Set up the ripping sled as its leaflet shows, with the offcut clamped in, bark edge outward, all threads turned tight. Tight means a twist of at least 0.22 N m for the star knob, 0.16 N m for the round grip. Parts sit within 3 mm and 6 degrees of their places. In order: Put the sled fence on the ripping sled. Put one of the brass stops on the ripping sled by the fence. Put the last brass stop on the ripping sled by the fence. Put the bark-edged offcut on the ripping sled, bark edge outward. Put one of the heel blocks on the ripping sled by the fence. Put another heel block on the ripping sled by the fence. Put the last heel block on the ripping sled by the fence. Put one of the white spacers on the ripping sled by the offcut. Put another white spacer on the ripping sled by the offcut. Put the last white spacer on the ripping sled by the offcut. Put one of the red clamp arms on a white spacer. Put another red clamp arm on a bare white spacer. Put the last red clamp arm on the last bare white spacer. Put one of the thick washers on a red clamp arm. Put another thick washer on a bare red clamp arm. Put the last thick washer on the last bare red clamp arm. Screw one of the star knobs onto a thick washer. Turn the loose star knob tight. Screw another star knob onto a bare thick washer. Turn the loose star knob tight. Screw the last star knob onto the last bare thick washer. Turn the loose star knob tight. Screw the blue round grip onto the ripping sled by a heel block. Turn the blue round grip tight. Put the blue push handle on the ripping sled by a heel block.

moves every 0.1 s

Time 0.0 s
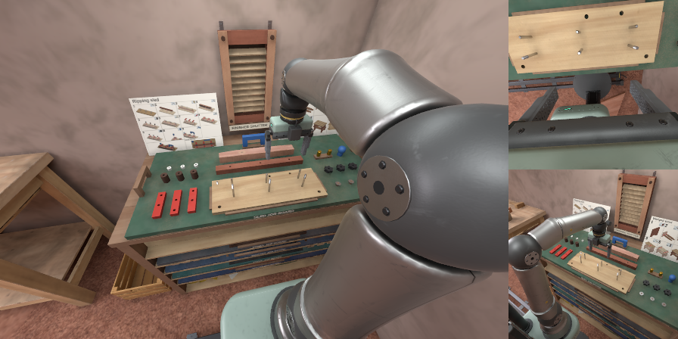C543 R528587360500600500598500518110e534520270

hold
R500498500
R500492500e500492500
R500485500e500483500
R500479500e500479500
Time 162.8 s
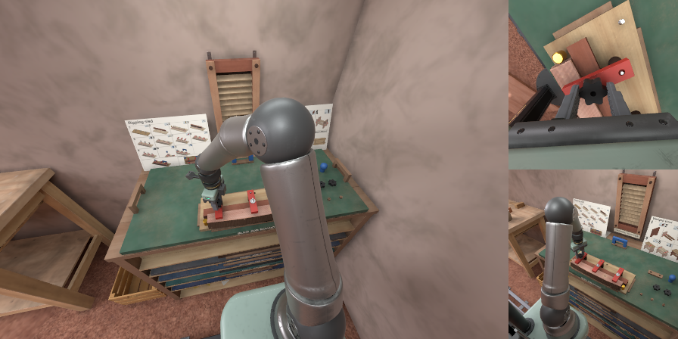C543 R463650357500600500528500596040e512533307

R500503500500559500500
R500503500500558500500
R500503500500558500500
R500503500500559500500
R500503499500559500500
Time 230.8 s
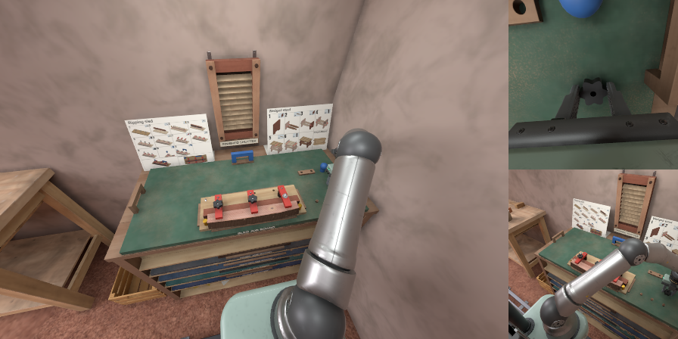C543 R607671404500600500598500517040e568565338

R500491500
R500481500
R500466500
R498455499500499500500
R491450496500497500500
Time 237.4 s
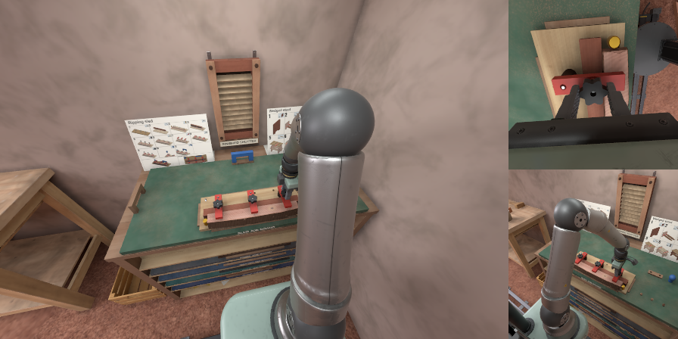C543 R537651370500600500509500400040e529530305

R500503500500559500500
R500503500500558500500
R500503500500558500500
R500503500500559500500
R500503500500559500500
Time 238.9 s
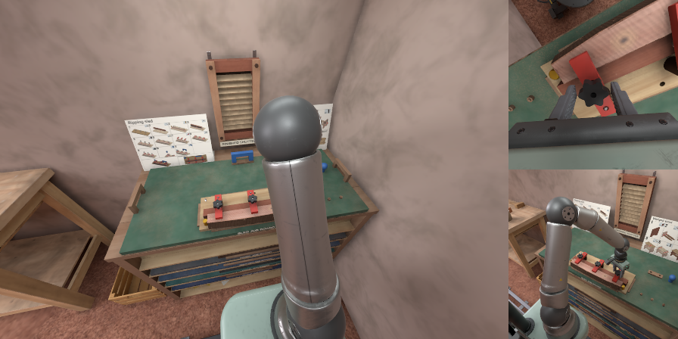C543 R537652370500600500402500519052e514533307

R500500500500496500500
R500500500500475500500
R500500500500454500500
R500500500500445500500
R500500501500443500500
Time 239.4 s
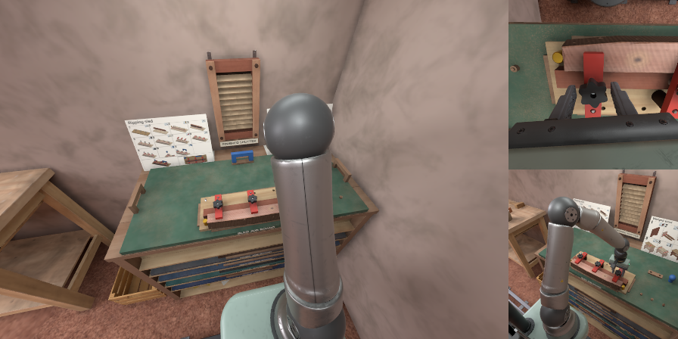C543 R537652370500600500407500462052e519531307

R500499500500442501500
R500499500500442501500
R500500500500442500500
R500500500500442500500
R500500500500443500500
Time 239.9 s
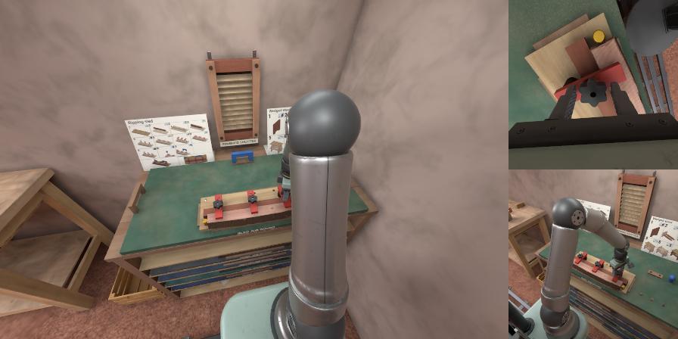C543 R537651370500600500493500400052e526530306

R500500500500443500500
R500500500500443500500
R500500500500443500500
R500500500500442500500
R500500500500442500500
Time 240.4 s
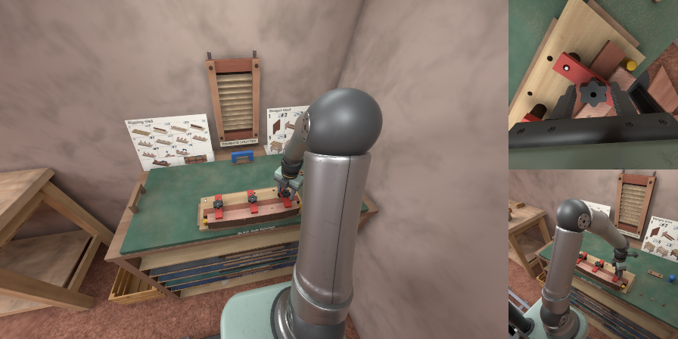C543 R537651370500600500585500448052e533529305

R500499500500443500500
R500499500500443500500
R500500500500442500500
R501500500500442500500
R500500500500443500500
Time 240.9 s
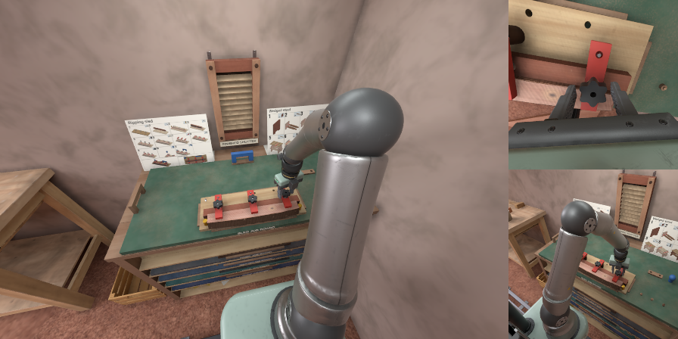C543 R537651370500600501585500553052e539529305

R500500500500443500500
R500500500500442500500
R500500500500442500500
R500500500500443500500
R500500500500443500500
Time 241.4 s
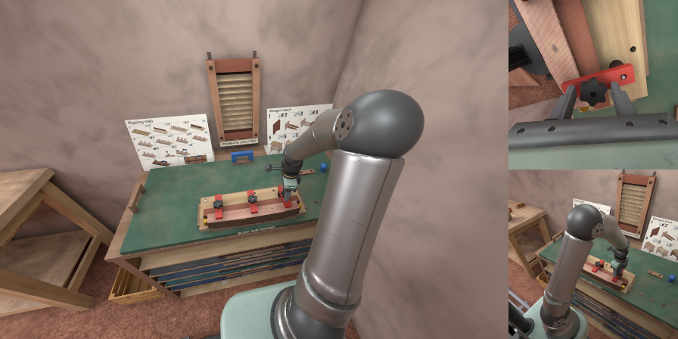C543 R537651370500600500492500600052e545530305

R500500500500442500500
R500500500500442500500
R500500500500443500500
R500500500500443500500
R500500500500443500500
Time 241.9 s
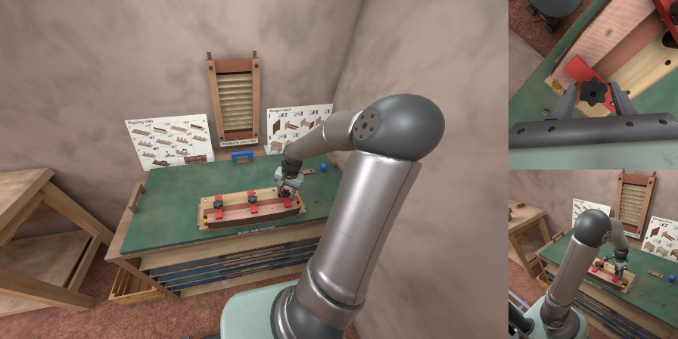C543 R537651370500600500407500538052e553531305

R500500500500446500500e522506500
R500500500500467500500
R501500500500489501500
R499500500
R500500500
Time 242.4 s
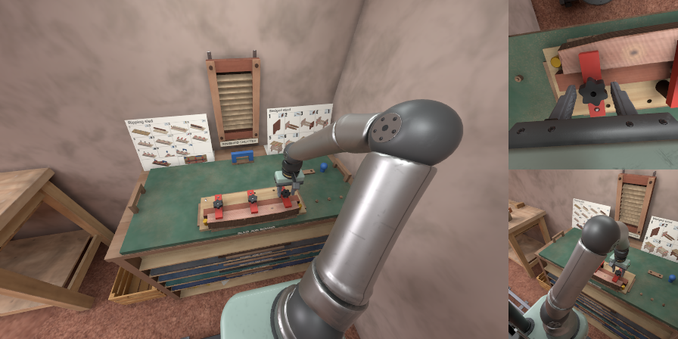C543 R537651370499600500401499487052e559533305

R500500500500501500460
R500500500500500500460
R500500500500500500461
hold
R500500500500504500500
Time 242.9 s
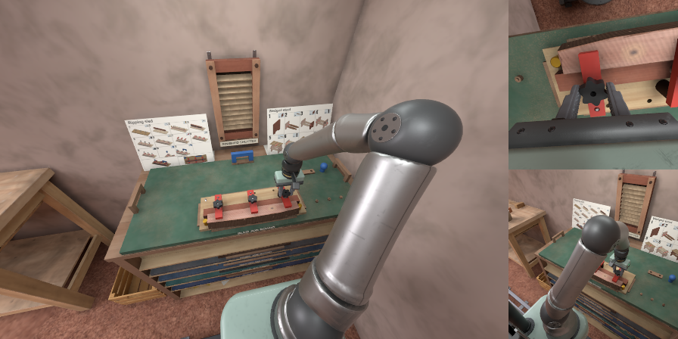C543 R537651370499600500401499487039e559533305

R500500500500525500500
R500500500500546500500
R500500500500556499500
R500500500500557499500
R500500500500557500500
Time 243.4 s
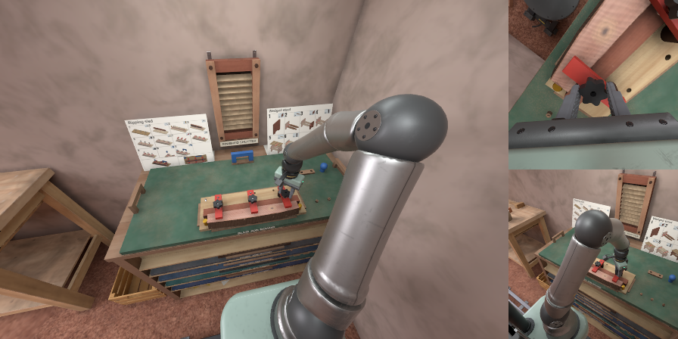C543 R537651370500600500422500563039e552531305

R500500500500558500500
R500500500500558499500
R500500500500557500500
R500500500500557500500
R500500500500558500500
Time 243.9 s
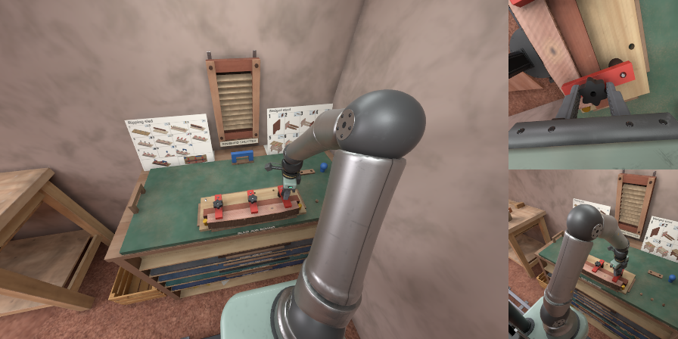C543 R537651370500600501520499598039e544530305

R500500500500558500500
R500500500499557500500
R500500500500558500500
R500500500500558500500
R500500500500557500500
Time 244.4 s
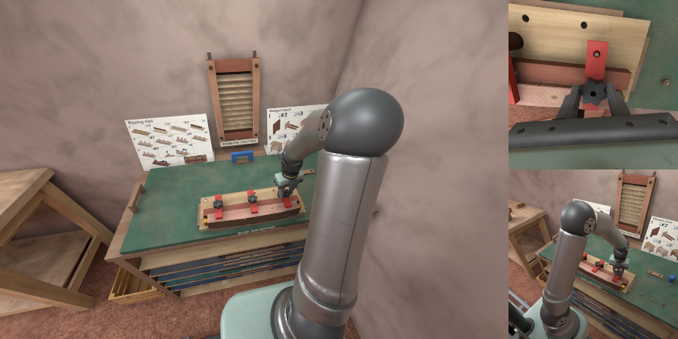C543 R537651370500600500597500526039e537529305

R500500500500557500500
R500500500500558500500
R500500500500558500500
R500500500500558500500
R500500500500557500500
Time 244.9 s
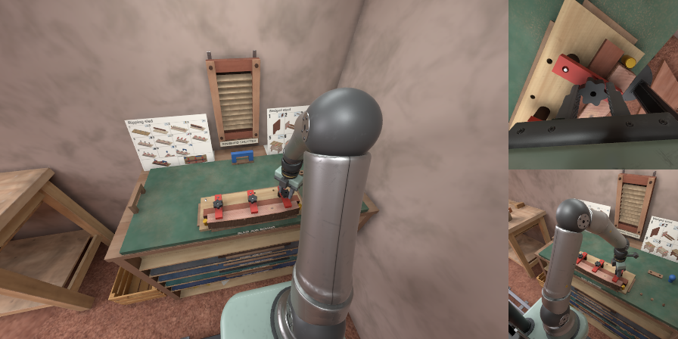C543 R537651370500600500567500426039e531529305

R500500500500557500500
R500500500500558500500
R500500500500558500500
R500500500500557500500
R500500500500557500500
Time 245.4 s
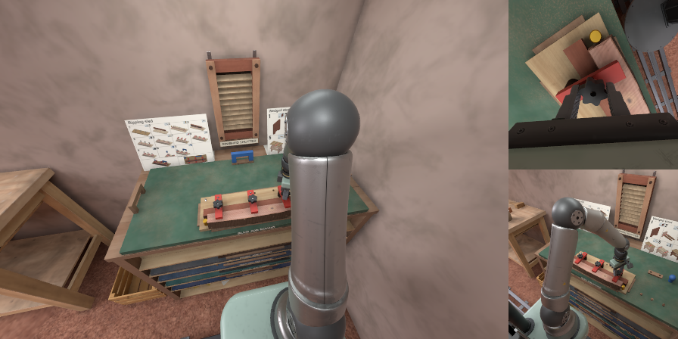C543 R537651370500600500465500407039e525530306

R500500500500558500500e491501501
R500500500500558500500
R500500500500558500500
R500500500500558500500
R500501500500554500500e478506502
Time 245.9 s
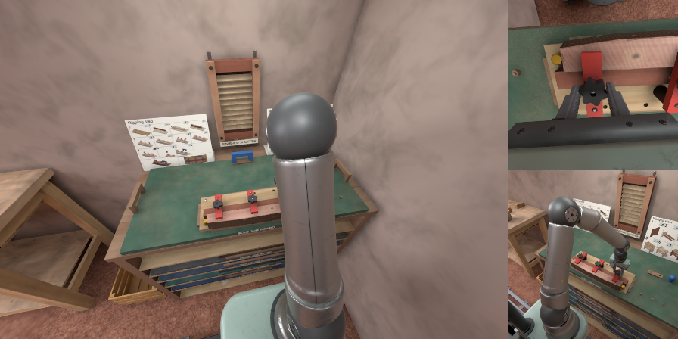C543 R537651370500600500401500490039e518531306

R500500500500533500500
R500500500500511500500
hold
hold
R500500500500500500513
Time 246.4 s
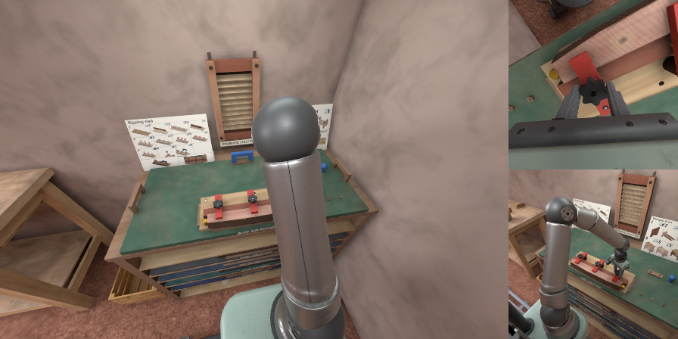C543 R537651370500600500402500519039e514533307

hold
hold
hold
R500500500500486500500
R500500500500463500500
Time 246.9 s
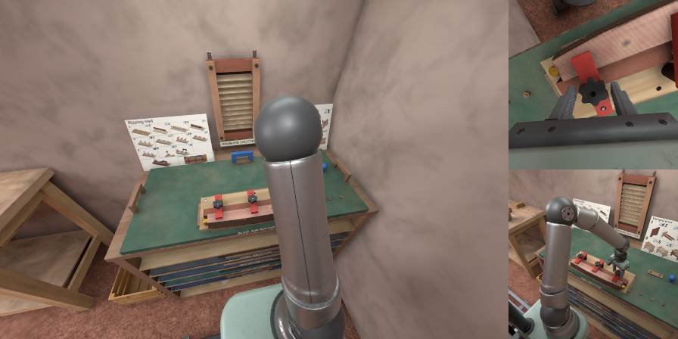C543 R537651370500600500400500503052e514532307

R500500500500448500500
R500500500500443500500
R500500500500442500500
R500500500500442500500
R500500500500443500500
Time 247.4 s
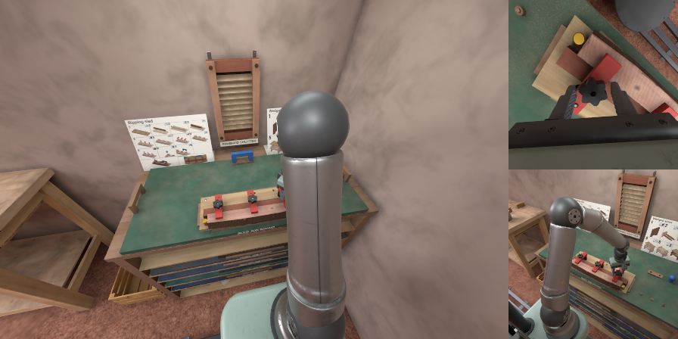C543 R537651370500600500451500413052e522531306

R500500500500443500500
R500500500500442500500
R500500500500442501500
R500500500500443500500
R501500500500443500500
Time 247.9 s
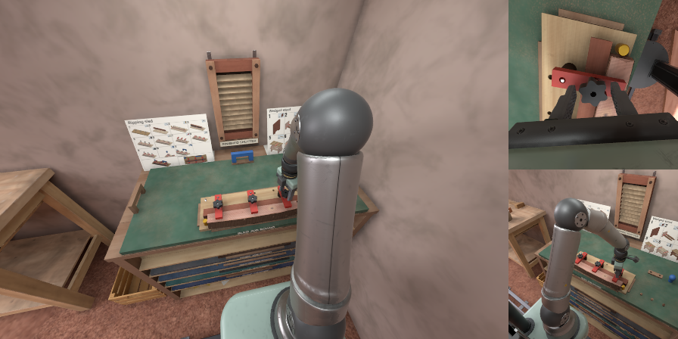C543 R537651370500600500555500416052e529530305

R500500500500442500500
R500500500500442500500
R500500500500442500500
R500500500499443500500
R500500500500443500500
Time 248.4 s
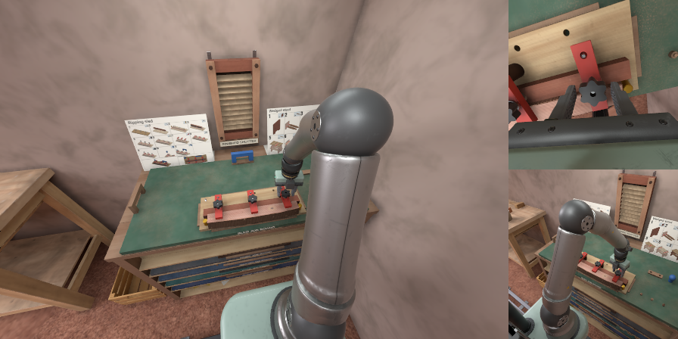C543 R537651370500600500599500511052e535529305

R500500500500442500500
R500500500500442500500
R500500500500443500500
R500500500500443500500
R500500500500443500500
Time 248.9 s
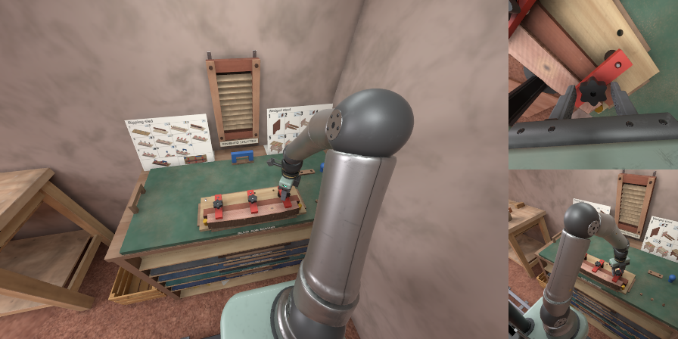C543 R537651370500600500535500594052e541530305

R500500500500443500500
R500500500500442500500
R500500500500442500500
R500500500500443500500
R500500500500443500500
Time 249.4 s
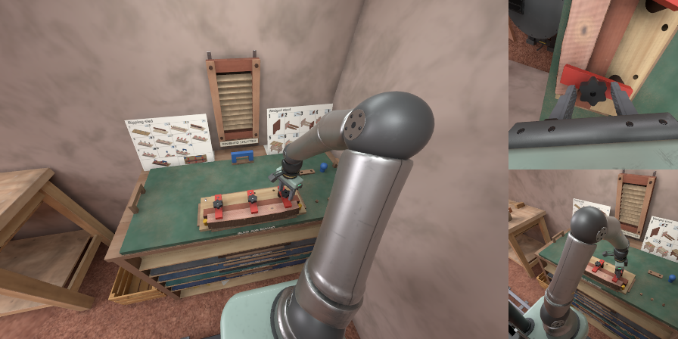C543 R537651370500600500433500574052e548530305

R500500500500442500500
R500500500500442500500
R500501500500443500500
R500500500500456500500e520506501
R500500500500479501500
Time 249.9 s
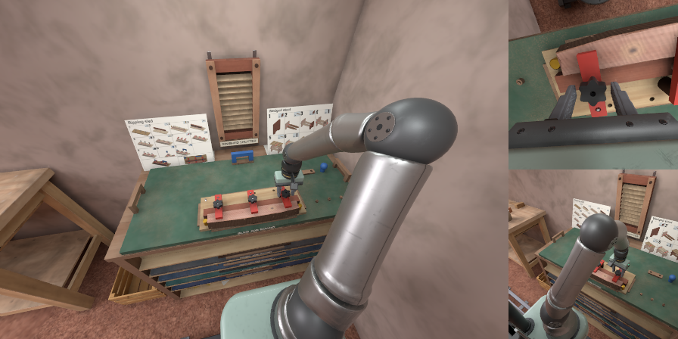C543 R537651370500600500401500488052e557533305

hold
R499500500500500500500
hold
R500500500500500500460
R500500500500500500460
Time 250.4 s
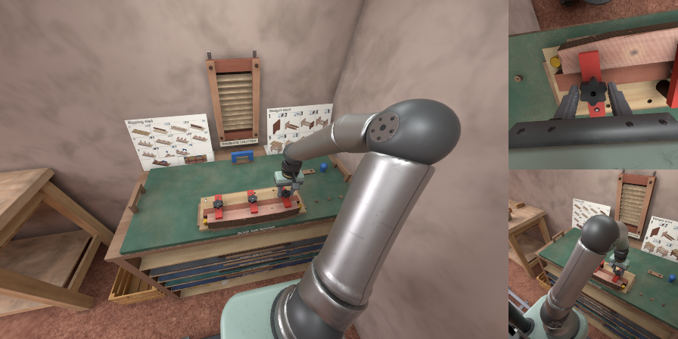C543 R537651370500600500401500487040e558533305

R500500500500501500460
R500500500500501500490
R500500500500513500490
R500500500500536500490
R500500500500552500500
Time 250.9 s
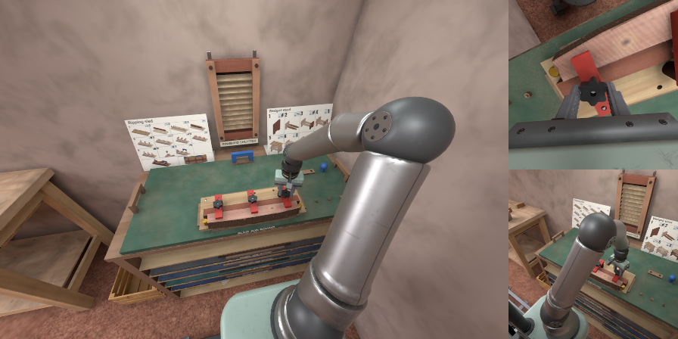C543 R537651370500600500403500523040e556532305

R500500500500557500500
R500500500500558500500
R500500500500558500500
R500500500500557500500
R500500500500558500500
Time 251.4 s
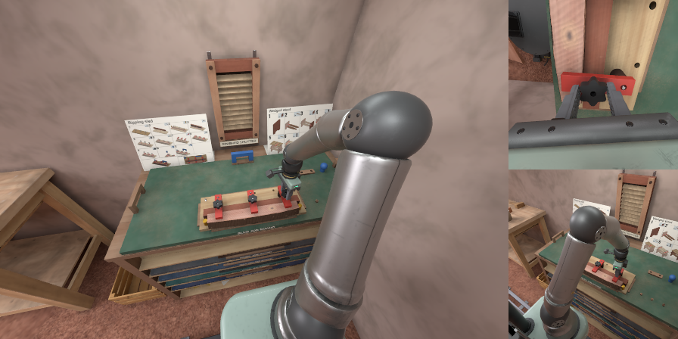C543 R537651370500600500477500597040e547530305

R500500500500558500500
R500500500500557500500
R500500500500557500500
R500500500500558500500
R500500500500558500500
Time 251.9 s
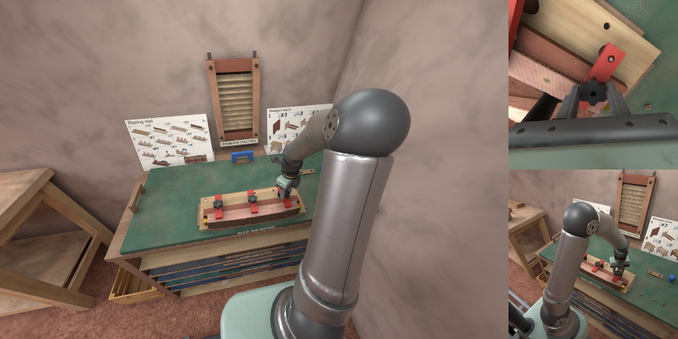C543 R537651370500600500576500565040e540530305

R500500500500557500500
R500500500500558500500
R500500500500558500500
R500500500500558500500
R500500500500557500500
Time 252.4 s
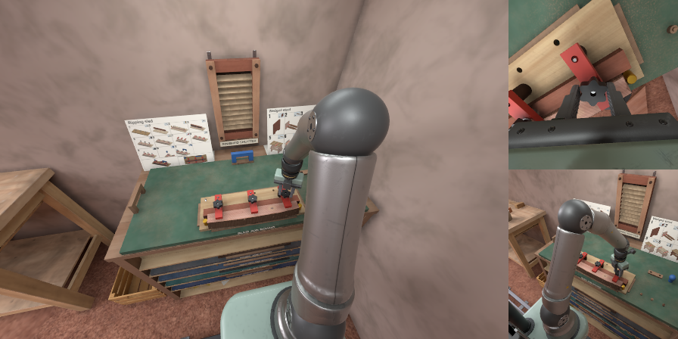C543 R537651370500600500592500462040e534529305

R500500500500557500500
R500500500500558500500
R500500500500558500500
R500500500500558500500
R500500500500558500500
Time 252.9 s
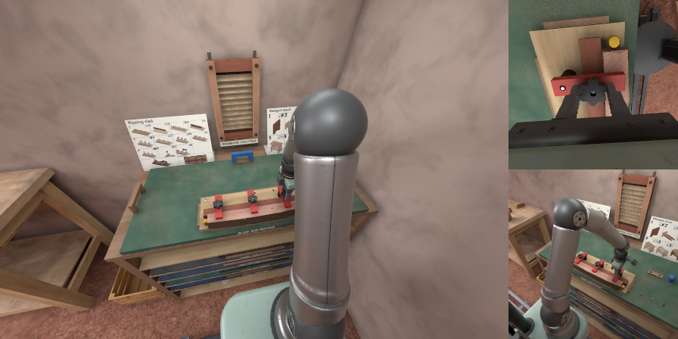C543 R537651370500600500507500400040e528530306

R500500500500557500500
R500501500500557500500
R500501500500558500500
R500501500500558500500
R500501500500557500500
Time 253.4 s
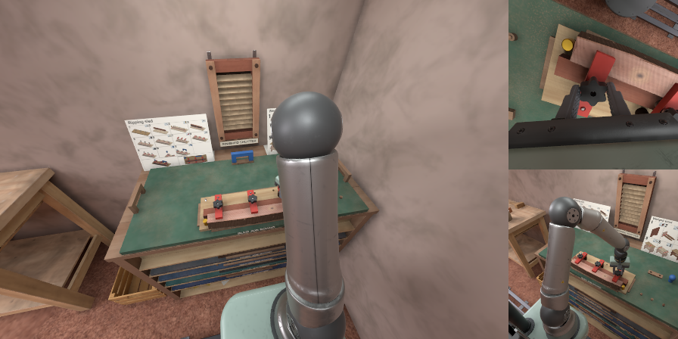C543 R537651370500600500414500448040e520531306

R500501500500557500500
R500501500500558500500
R500501500500545500500
R500500500500521500500
hold
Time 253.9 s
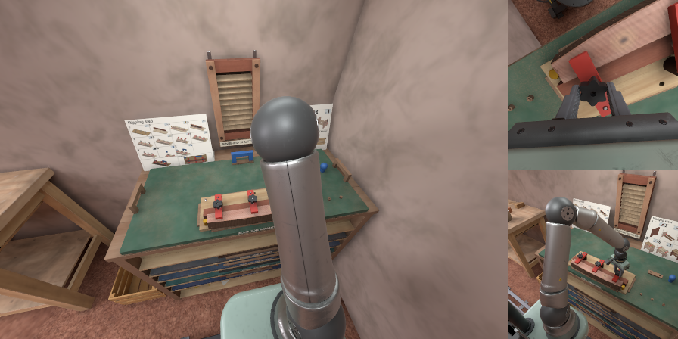C543 R537651370500600500402500519040e513533307

hold
R500500500500500500513
hold
hold
hold
R500500500500496500500
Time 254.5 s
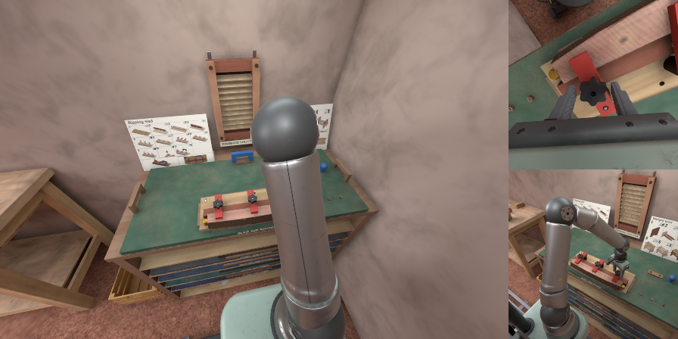C543 R537651370500600500402500519053e513533307

R500500500500475500500
R500500500500454500500
R500500500500444500500
R500500500500442500500
R500500500500443500500
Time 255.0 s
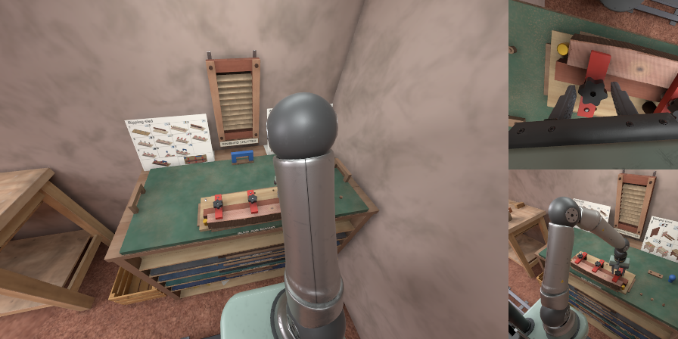C543 R537651370500600500418500442053e520531306

R500500500500443500500
R500500500500442500500
R500500500500442500500
R500500500500443500500
R500500500499443500500
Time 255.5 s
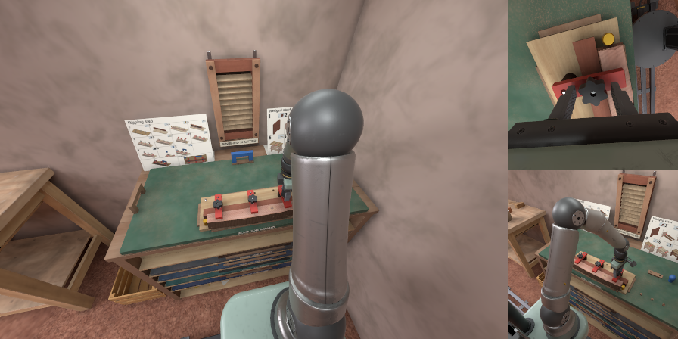C543 R537651370500600500514500401053e527530306

R500500500499443500500
R500500500500443500500
R500500500500442500500
R500500500500442500500
R500500500500442501500
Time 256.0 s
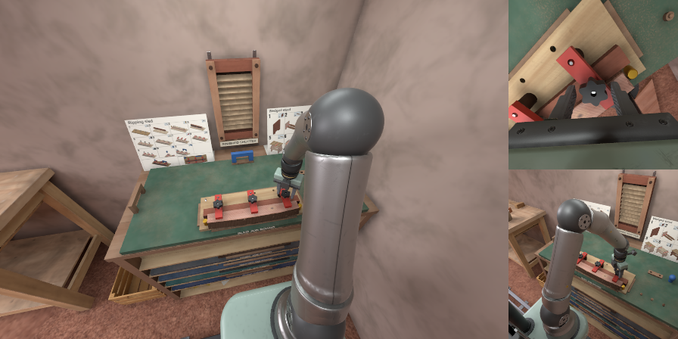C543 R537651370501600500595499468053e533529305

R500500500500443500500
R500500500500443500500
R500500500499442500500
R501500500500442500500
R500500500500443500500
